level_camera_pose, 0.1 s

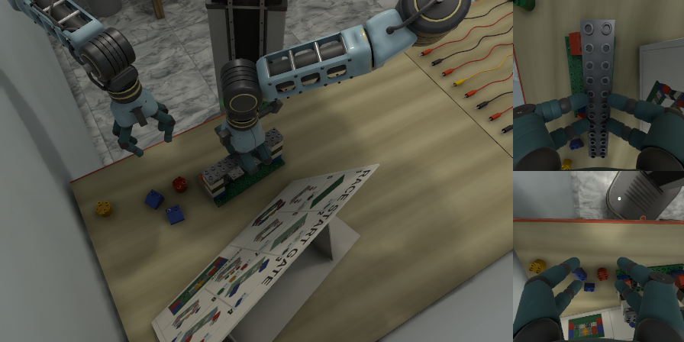R -224 683 451, 9 99 -10, 86 -3 52, 50, tips 19 -33 131, 19 33 131, -19 32 130, -19 -33 131. L -24 703 420, 0 100 0, 59 0 -81, 20, tips 19 17 109, 19 -19 110, -19 -18 110, -19 17 109. Base. Camera 792, 0 88 48, 100 0 0
R444671363509599490586497552050t500500500i500500500m500500500r500500500 L494676355500600500559500419020t500500500i500500500m500500500r500500500 B500500500

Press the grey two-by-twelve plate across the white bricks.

L494676355500600500559500419005t500492496i500513491m500513491r500488491
